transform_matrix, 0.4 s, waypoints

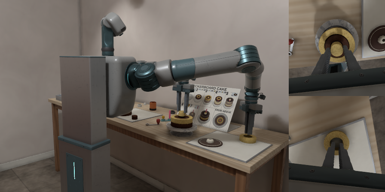R 540 -607 59, 0 0 -100, -64 -76 0, 12. L 453 -237 147, 0 1 -100, -20 -98 -1, 40. Base. Camera -852 -869 475, 81 57 -17, 57 -82 1
right matrix: 0.765 -0.645 -0.004 0.540 -0.645 -0.765 0.005 -0.607 -0.006 -0.001 -1.000 0.059; gripper: 0.012
left matrix: 0.981 -0.196 -0.001 0.453 -0.196 -0.981 0.009 -0.237 -0.002 -0.009 -1.000 0.147; gripper: 0.040
base: 0.000 0.000 0.000

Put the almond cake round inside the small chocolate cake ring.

right matrix: 0.764 -0.645 -0.009 0.540 -0.645 -0.764 -0.003 -0.607 -0.005 0.008 -1.000 0.059
left matrix: 0.981 -0.196 -0.001 0.453 -0.196 -0.981 0.010 -0.237 -0.002 -0.009 -1.000 0.141
base: 0.000 0.000 0.001
